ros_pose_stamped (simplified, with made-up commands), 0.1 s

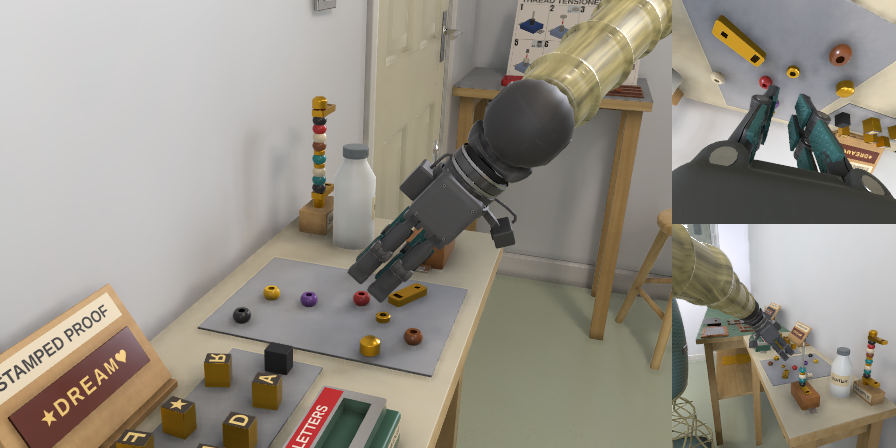R 605 -151 63, 62 12 -78, -17 98 1, 25. Camera 327 519 399, 41 -83 -36, -89 -45 2
pose: {position: {x: 0.6050, y: -0.1508, z: 0.0632}, orientation: {x: -0.081, y: 0.940, z: 0.033, w: 0.330}}
gripper: {position: 0.0246}

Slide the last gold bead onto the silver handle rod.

pose: {position: {x: 0.6048, y: -0.1505, z: 0.0615}, orientation: {x: -0.081, y: 0.940, z: 0.035, w: 0.331}}
